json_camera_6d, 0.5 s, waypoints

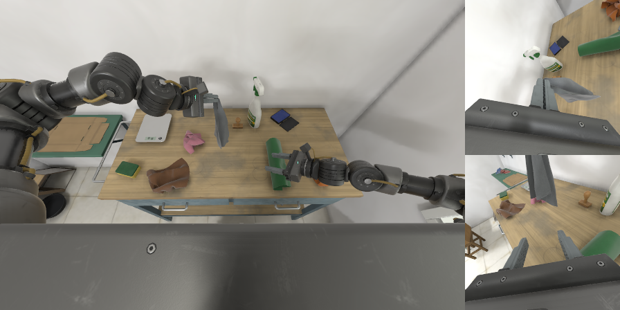R 160 28 628, -77 -13 63, 49 -75 45, 60. L -64 -196 538, 58 -26 77, 0 95 32, 2. Base. Head 0 59. Camera 1573, 0 -52 -86
{"right": {"position": [0.160, 0.028, 0.628], "rotation": [-0.411, -0.655, -0.634, 0.491, -0.745, 0.451], "gripper": 0.060}, "left": {"position": [-0.064, -0.196, 0.538], "rotation": [0.812, 0.184, -0.553, 0.002, 0.948, 0.319], "gripper": 0.002}, "base": [0.000, 0.000, 0.000], "head": [-0.001, 1.028]}

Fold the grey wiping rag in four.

{"right": {"position": [0.160, 0.027, 0.628], "rotation": [-0.411, -0.654, -0.634, 0.491, -0.745, 0.450], "gripper": 0.060}, "left": {"position": [-0.064, -0.196, 0.538], "rotation": [0.812, 0.184, -0.553, 0.003, 0.948, 0.319], "gripper": 0.000}, "base": [0.000, 0.000, 0.000], "head": [0.001, 1.024]}
